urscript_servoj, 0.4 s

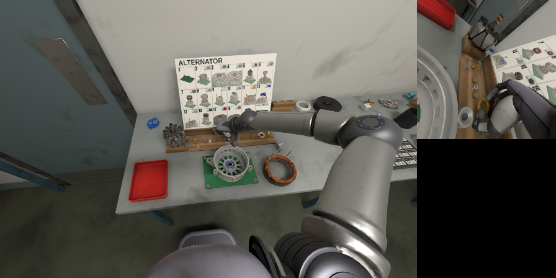R joints 107 47 48 99 -81 -23 -2, 529 -108 47, 0 0 -100, 68 73 0, 13, tips 14 21 91, 15 56 91, 5 37 54, -8 34 49. Torso joints 814. Base. Head -6 54. Camera 124 -9 616, 58 -6 -81, -10 -100 0
servoj([1.8649, 0.8198, 0.8419, 1.7315, -1.4114, -0.3955, -0.0402])
rq_move(215)
set_thumb([0.014, 0.021, 0.091])
set_index([0.015, 0.056, 0.091])
set_middle([0.005, 0.037, 0.054])
set_ring([-0.008, 0.034, 0.049])
set_torso([0.814])
set_base([0.000, 0.000, 0.0000])
set_head([-0.0976, 0.9489])

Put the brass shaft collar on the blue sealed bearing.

servoj([2.1169, 1.0522, 0.8241, 2.0385, -1.3827, -0.5784, -0.1080])
rq_move(255)
set_thumb([0.015, 0.025, 0.089])
set_index([0.015, 0.051, 0.090])
set_middle([0.005, 0.038, 0.053])
set_ring([-0.008, 0.036, 0.047])
set_base([0.000, 0.000, 0.0001])
